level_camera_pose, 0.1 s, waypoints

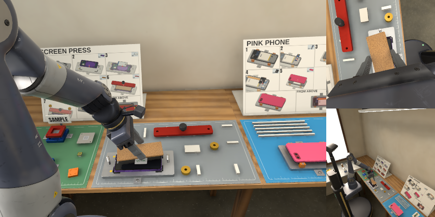R -94 520 496, 42 90 5, 15 -1 -99, 57. Base. Camera 596, -3 60 80, 100 4 0
R476630374542590505515499401057 B500500500

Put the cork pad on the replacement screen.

R474633373544590502507499400051 B501500500
